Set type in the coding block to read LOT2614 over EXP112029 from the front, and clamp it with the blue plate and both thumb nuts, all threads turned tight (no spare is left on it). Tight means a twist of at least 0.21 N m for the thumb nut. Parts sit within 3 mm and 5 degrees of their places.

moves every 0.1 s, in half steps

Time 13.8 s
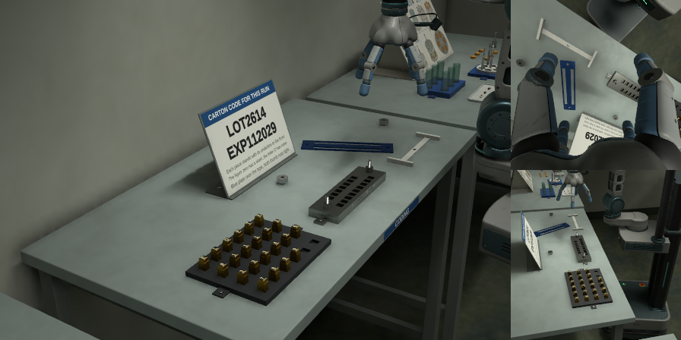C525 R578619630500600500424500435161t500407658i593500658m500593658r407500658e644569605

hold
R500494500
R500480500e500482500
R500466500e500464500
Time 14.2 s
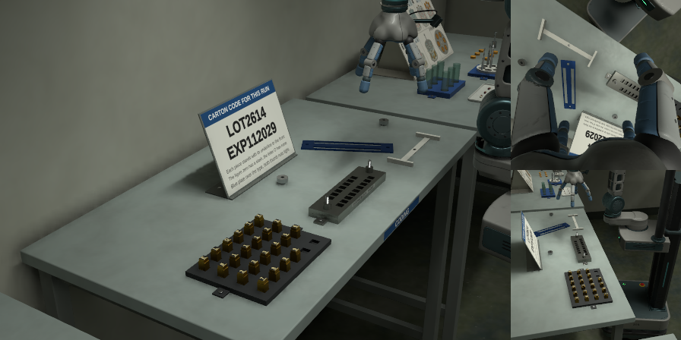C525 R578616630500600500424500435161t500407658i593500658m500593658r407500658e643568605

R500462500e502456499
R500470500e502466499
hold
hold
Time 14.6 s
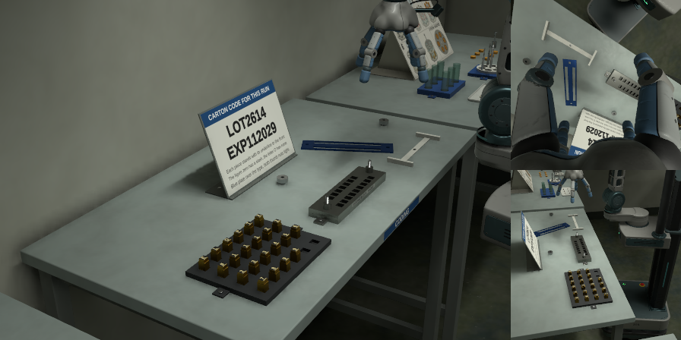C525 R578611630500600500424500435161t500407658i593500658m500593658r407500658e644561605

hold
hold
hold
B500500502
B500500509
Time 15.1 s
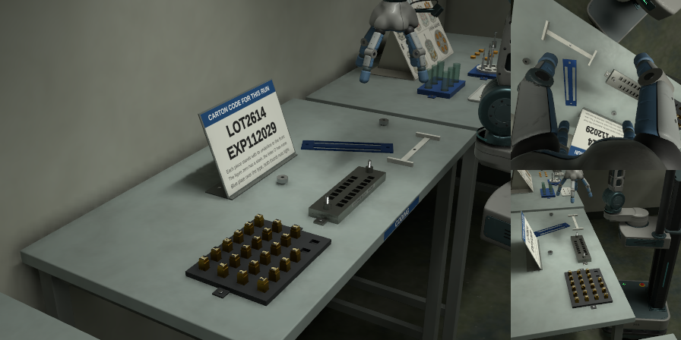C525 R578611630500600500424500434161t500407658i593500658m500593658r407500658e644561605

B500500519
B500500531
B500500541
R499498498 B500500550
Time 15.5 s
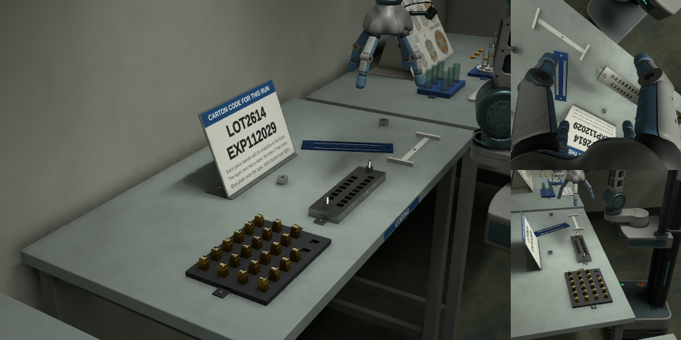C525 R572611620500600500431500427161t500407658i593500658m500593658r407500658e640561602

B500500557
B500500564
B500500570
B500500574
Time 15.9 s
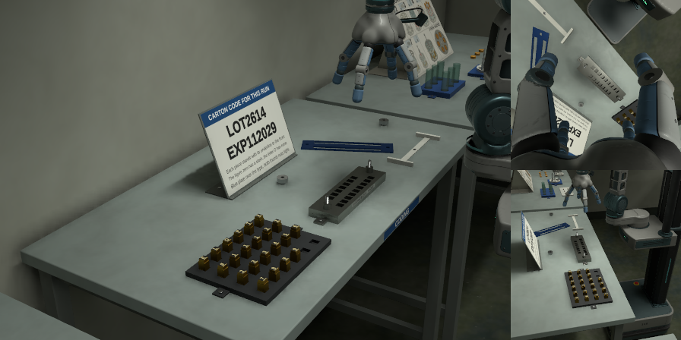C525 R563611597500600500447500415161t500407658i593500658m500593658r407500658e634561594

B500500577
B500500579
B500500580
R500500498 B500500579
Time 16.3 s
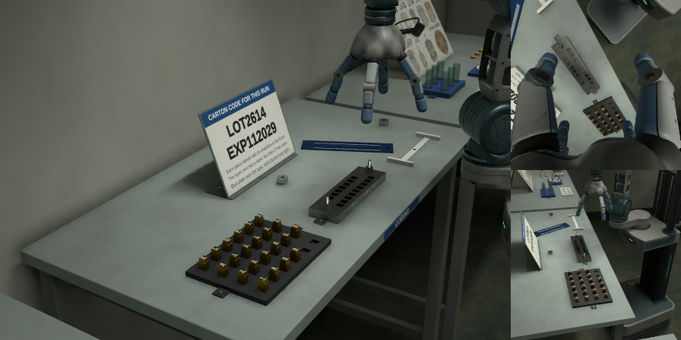C525 R559611569500600500469500405161t500407658i593500658m500593658r407500658e629561583

B500500575
B500500571
R502500502 B500500565
B500500558
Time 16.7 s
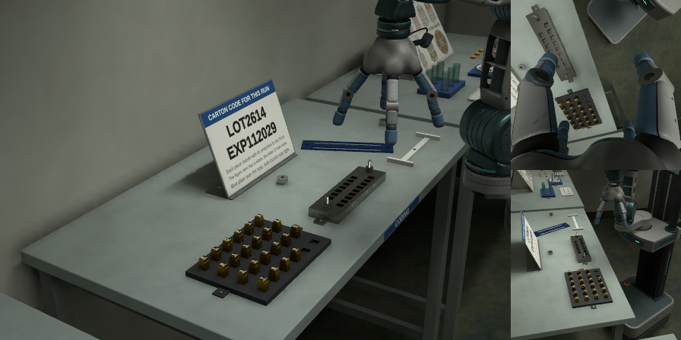C525 R561611544500600500490500401161t500407658i593500658m500593658r407500658e626561572

B500500550
B500500541
R499500502 B500500532
B500500521
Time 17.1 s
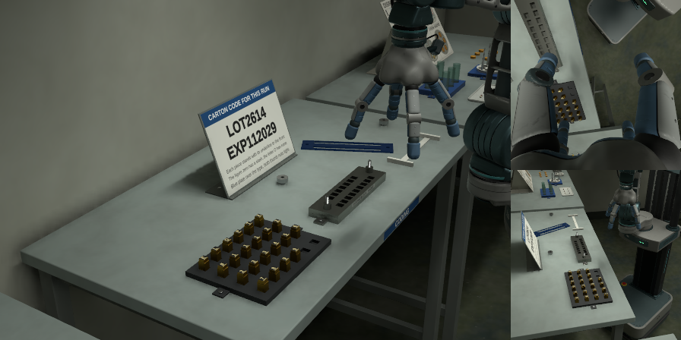C525 R565611530500600500501500400161t500407658i593500658m500593658r407500658e626561565

B500500510
R499500502 B505500504
B517500505
B532500511
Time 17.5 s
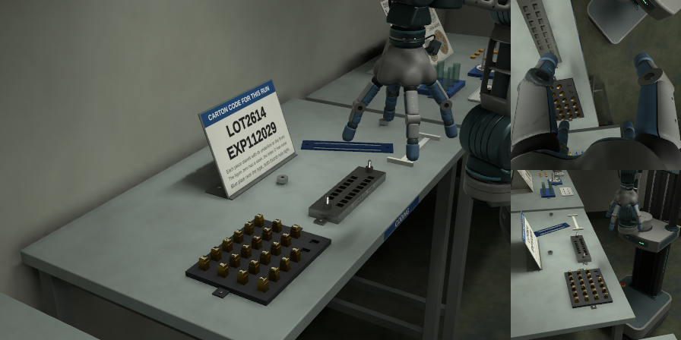C525 R561610528500600500503500400161t500407658i593500658m500593658r407500658e623561564

B545501516
B553501519
R498500499 B554501519
B548501516
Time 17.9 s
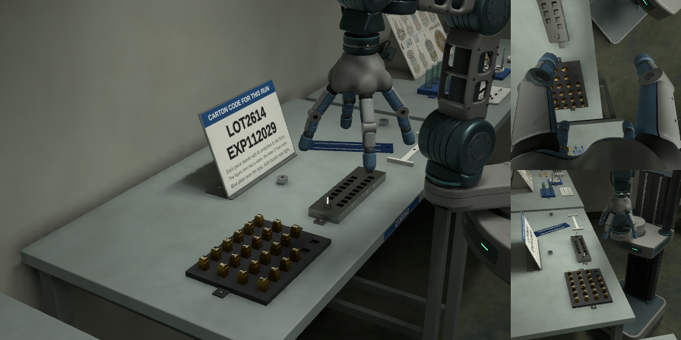C525 R540611520500600500509500400161t500407658i593500658m500593658r407500658e602561560

B537501513
B523500507
hold
hold
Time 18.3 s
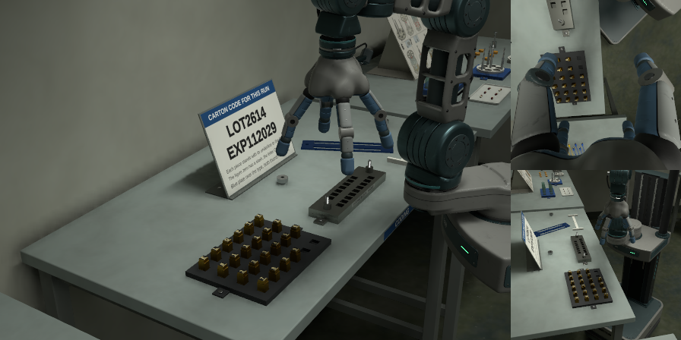C525 R533611518500600500511500401161t500407658i593500658m500593658r407500658e591561557

hold
hold
hold
hold
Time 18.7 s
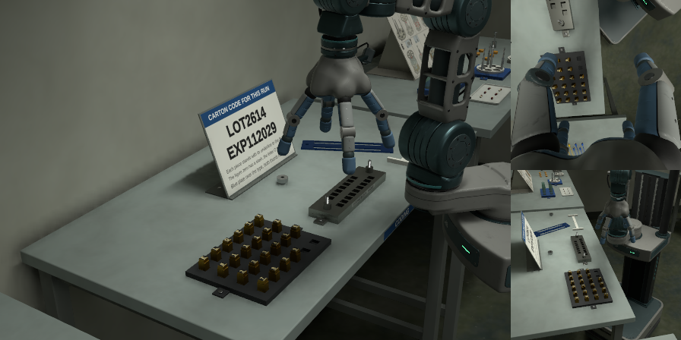C525 R533611518500600500511500401161t500407658i593500658m500593658r407500658e591561557

hold
Ri504500498r496500498
Ri513500493r487500493
Ri519500489r481500489
Ri521500488r479500488
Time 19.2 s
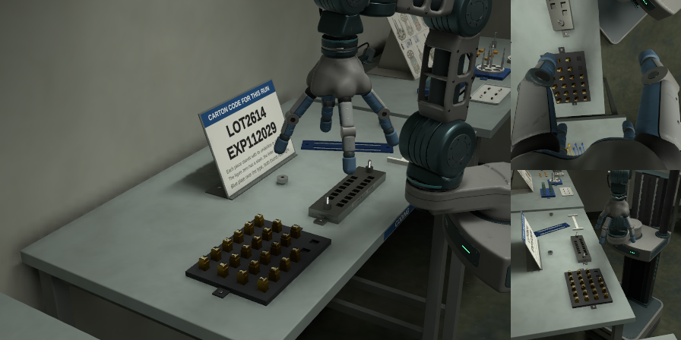C525 R533611518500600500511500401161t500407658i603500653m500593658r397500653e591561557

Ri517500489r483500489
Ri511500492r489500492
Ri509500493r491500493
hold
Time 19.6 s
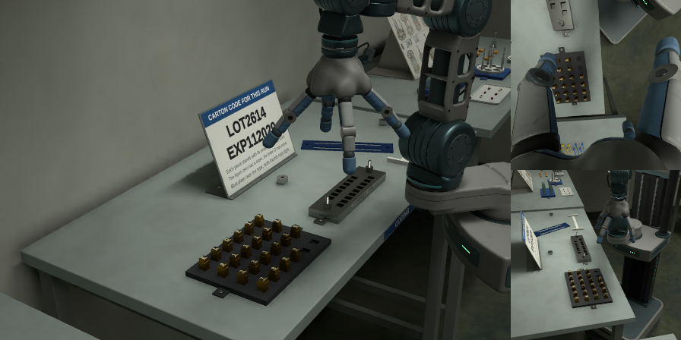C525 R533611518500600500511500401161t500407658i620500641m500593658r380500641e591561557

Rt500503500m500497500
R497504501500506500500t500512500m500488500
R495510502500514500500
R489516504500524500500t500511500m500489500
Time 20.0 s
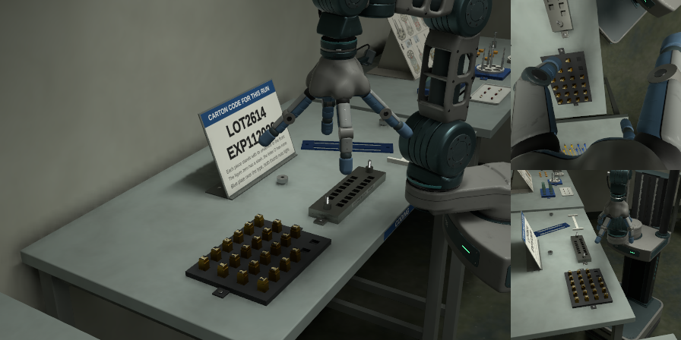C525 R533612518500600500506500400149t500417658i624500638m500584658r376500638e591561557

R487520505500534500500t500511499m500490499
R484524505500538500500t500511500m500489500
R484524505500538500500t500511500m500489500
R485524504500538500500t500512500m500489500
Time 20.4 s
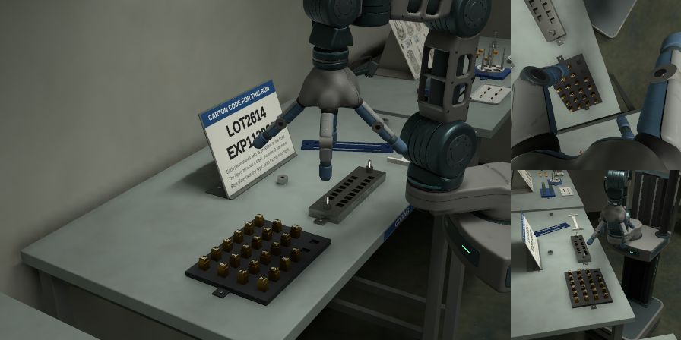C525 R529616519500600500480500402124t500429658i624500638m500572658r376500638e590561556

R485524504500538500500t500512500m500489500
R484526505500538500500t500511500m500489500
R486526506499538502500t500512500m500489500
R486524506499538502500t500512500m500489500
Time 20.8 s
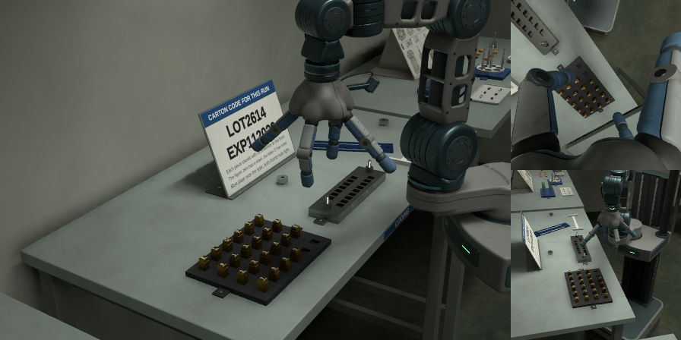C525 R526622520500600500453500412098t500443658i624500638m500560658r376500638e589561554

R485522504500536500500t500512500m500488500
R484524505500536500500t500512500m500488500
R484526505500538500500t500512500m500488500
R486524506500538500500t500513500m500487500
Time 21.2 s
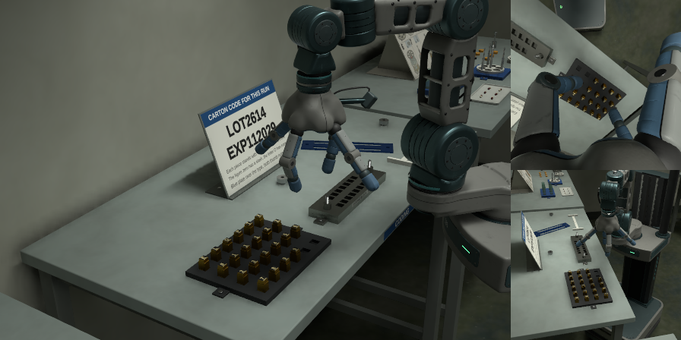C525 R523627521500600500430500428070t500458658i624500638m500547658r376500638e588561552

R485524504500538500500t500513500m500487500
R484524505499538502500t500513500m500487500
R484524505499538502500t500513500m500487500
R484524505500538500500t500506500m500487500
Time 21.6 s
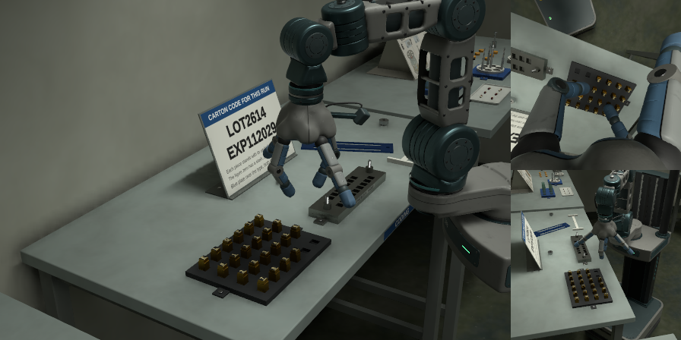C525 R519632522500600500413500451039t500474658i624500638m500532658r376500638e585561550

R485524504500538500500t500505500m500488500
R485524504500536500500t500507497i499500501m500490496r501500501
R486524506499536502500t500502499i500500499m500496499r500500499
R484524505500538500500i500500499r500500499
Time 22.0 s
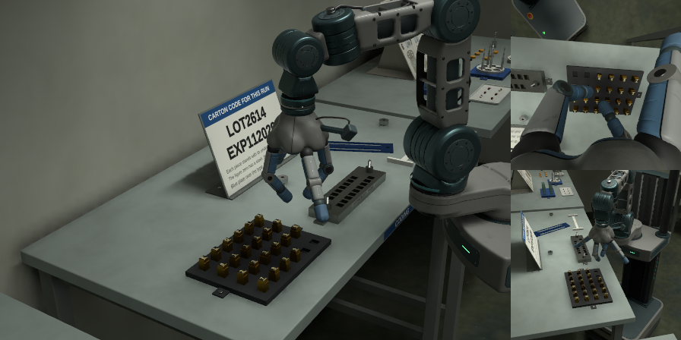C525 R516638523500600500403500476019t500482656i624500639m500520656r376500639e583561548

R484524505500538500500t500498501i501500499r499500499
R484524505500538500500t500499501m500500501
R486524506499538502500i500500501r500500501
R484524505499538502500
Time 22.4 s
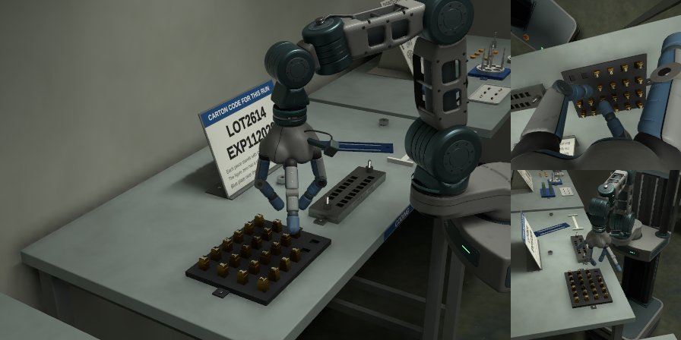C525 R513643524500600500400500505022t500479657i625500637m500521657r375500637e579562546

R485524504500538500500
R485524504500538500500
R484524505502538501500
R484524505502538501500
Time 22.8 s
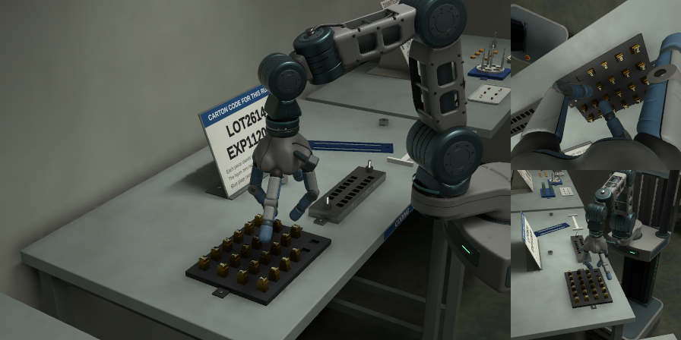C525 R509648525500600500406500533022t500479657i624500638m500520657r376500638e576563544

R484524505500536500500
R487520505499530502500
R492514503499522502500
R497508501500514500500
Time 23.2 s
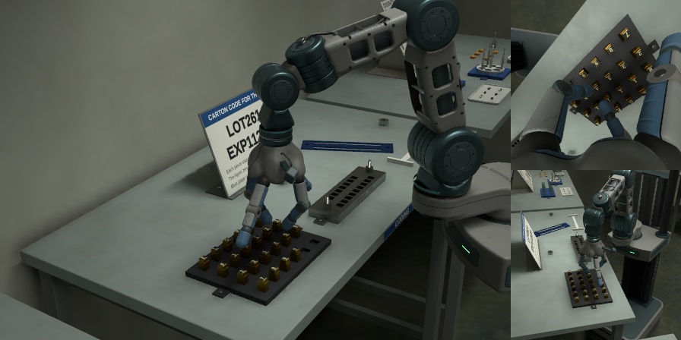C525 R507652526500600500415500553022t500479657i624500638m500520657r376500638e573563543

hold
R499500502
hold
hold
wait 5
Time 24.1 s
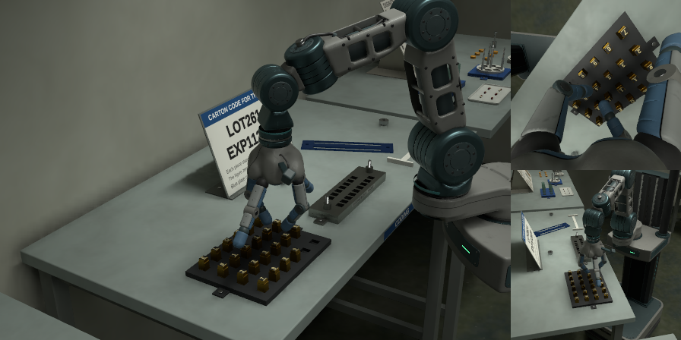C525 R507653526500600500417500555022t500479657i624500638m500520657r376500638e572564543

hold
R500506500
R499516502
R496530503
R496540503
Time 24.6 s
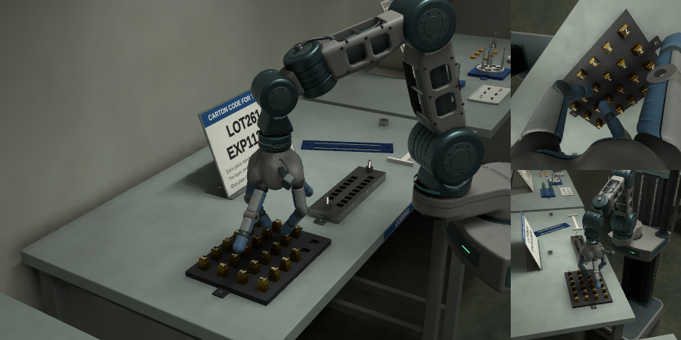C525 R506656526500600500417500555022t500479657i624500638m500520657r376500638e571564543

R499546502
R499546502
R499534502
R500520500
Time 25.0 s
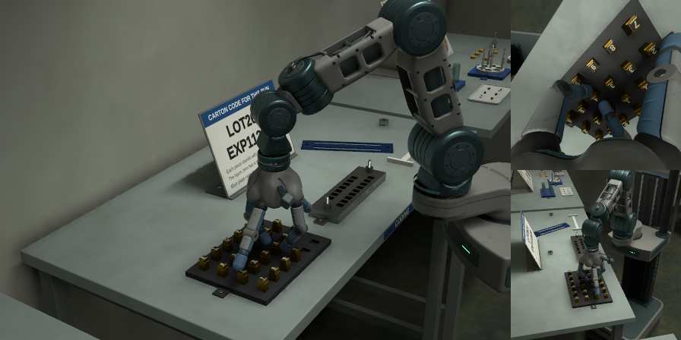C525 R506665526501600500417500555022t500479657i624500638m500520657r376500638e567565542

R500508500
hold
hold
R502500501
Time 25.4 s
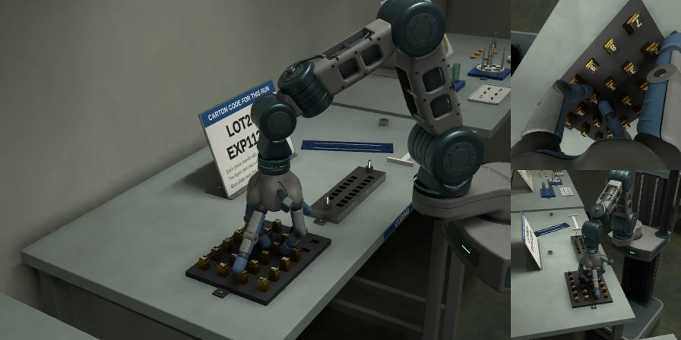C525 R506666526500600500417500555022t500479657i624500638m500520657r376500638e567565542

hold
R500500500
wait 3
Rt500505500m500495500
R500502500
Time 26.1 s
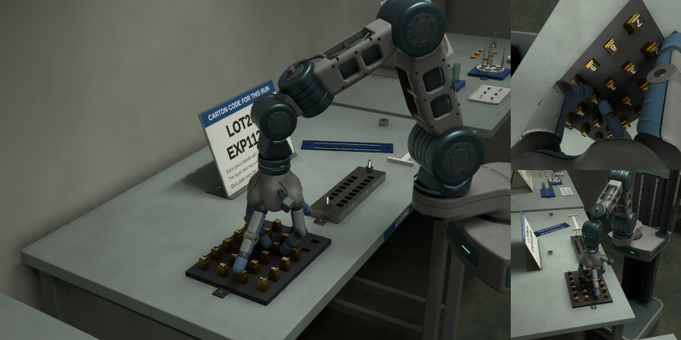C525 R506666526500600500417500555018t500481658i624500638m500519658r376500638e567565542

Rt500505500m500495500
Rt500505500m500495500
Rt500505497m500492496
R500496500t500516490i497500502m500475484r503500502
R500486500t500525482i494500505m500462470r506500505
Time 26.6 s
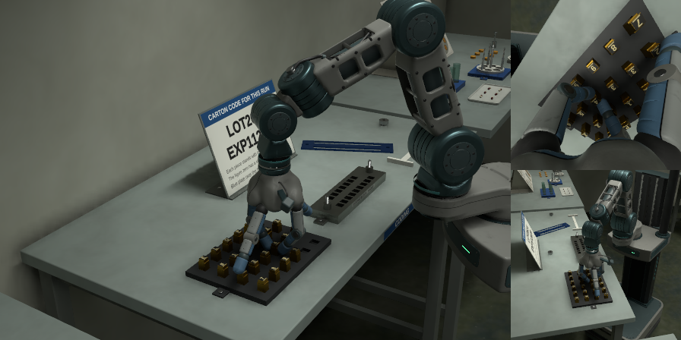C525 R506666526500600500417500555011t500485657i623500639m500515657r377500639e567565542

R500472500t500527481i493500506m500460467r507500506
R500454500i493500505r507500505
R502440505t500526483i493500505r507500505
R518440527502500501500i493500505m500460467r507500505
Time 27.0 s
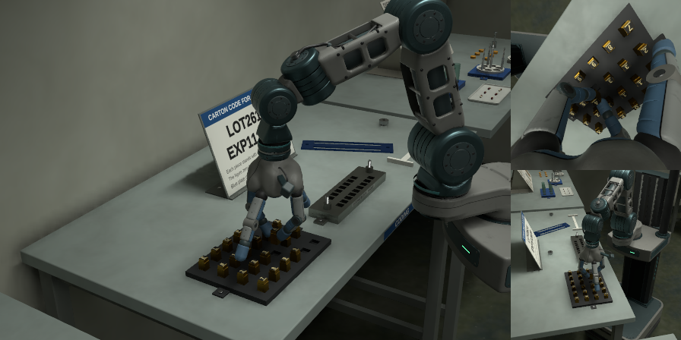C525 R506657527500600500417500555009t500486656i615500645m500514657r385500645e571564543

R534448553504500502500i493500505r507500505
R548470573505500503500i493500505r507500505
R554490585506500501500i493500504r507500504
R558500589506500501500i493500504r507500504
